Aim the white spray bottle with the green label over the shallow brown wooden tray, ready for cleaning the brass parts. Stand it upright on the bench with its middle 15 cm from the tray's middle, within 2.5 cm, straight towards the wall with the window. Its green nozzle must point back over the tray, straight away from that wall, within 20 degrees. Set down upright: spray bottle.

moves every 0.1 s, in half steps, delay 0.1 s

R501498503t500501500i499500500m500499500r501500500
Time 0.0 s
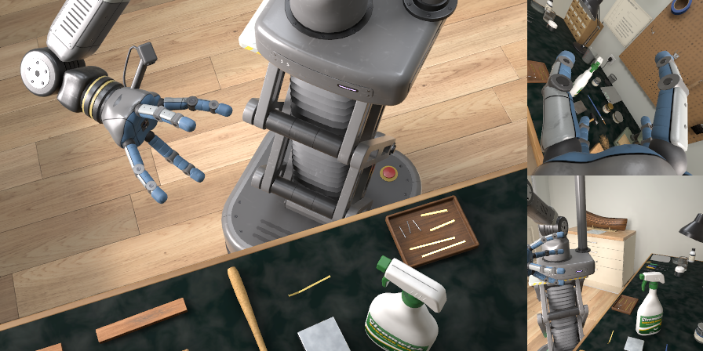C561 R469700367584507446446502416126t500427623i572500623m500572623r428500623e468656427

R511498496499498506500t500504501i495500502m500495502r505500502
R529500488499494515500t500513504i481500505m500481505r519500505
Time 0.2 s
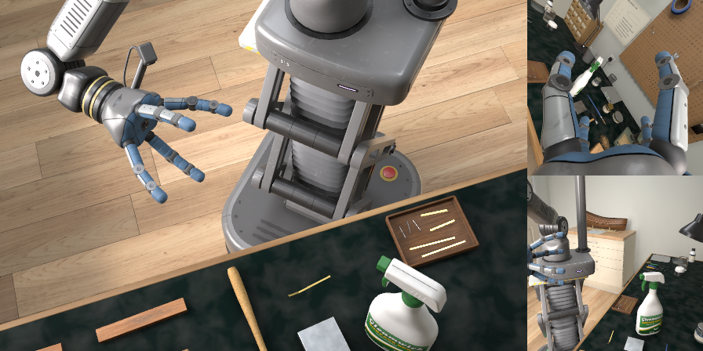C561 R469700366584509446446501416126t500429623i571500624m500571624r429500624e469655427

R551500474499490524500t500504500i496500500m500496500r504500500
R570500464497488532500t500502499
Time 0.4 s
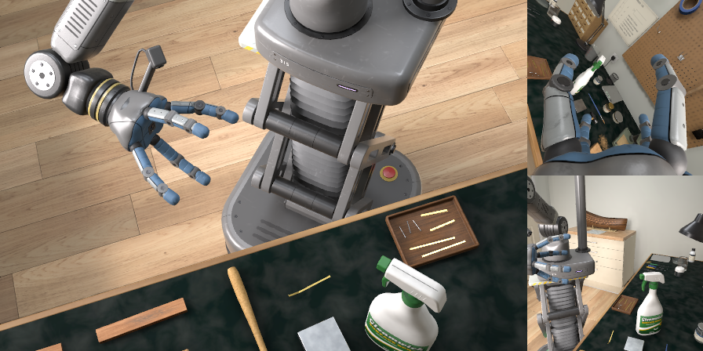C561 R474701363585516449449496414112t500436626i561500627m500561627r439500627e472652425

R584500457495486540500i505500497m500505497r495500497
R592500455495482545500t500501499i501500498m500501498r499500498
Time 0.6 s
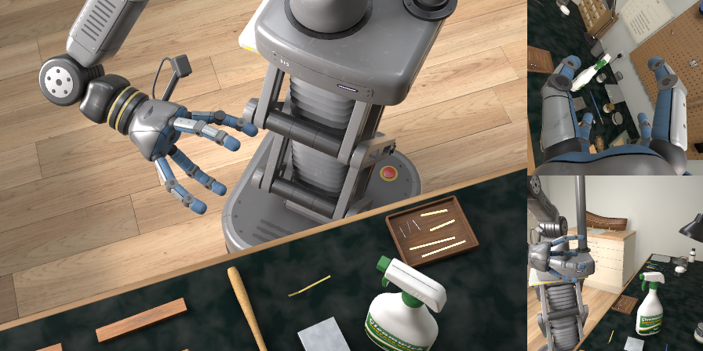C561 R484701359584527454455488411118t500434624i565500624m500565624r435500624e479648423

R593498453497482546500t500503499i498500499m500498499r502500499
R593498453497484546500t500505499i497500499m500497499r503500499
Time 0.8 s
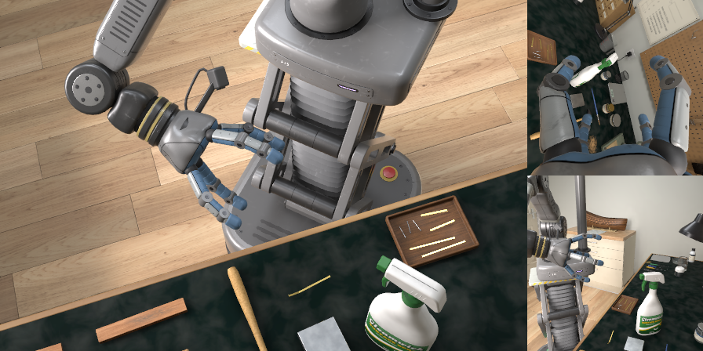C561 R494702354582541459464479409116t500436624i564500624m500564624r436500624e486643422

R595498454497482546500t500505500i496500500m500496500r504500500
R593500453497482546500i496500500m500496500r504500500
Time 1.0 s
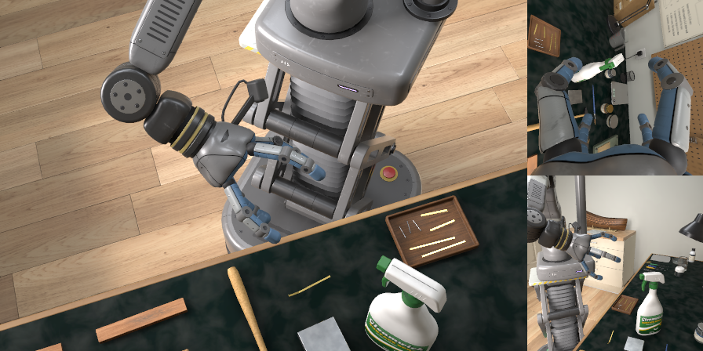C561 R504702348576554464475473407110t500439623i562500623m500562623r438500623e494640421

R594504451496482547500t500502500i495500500m500495500r505500500
R593508453496482547500t500503500
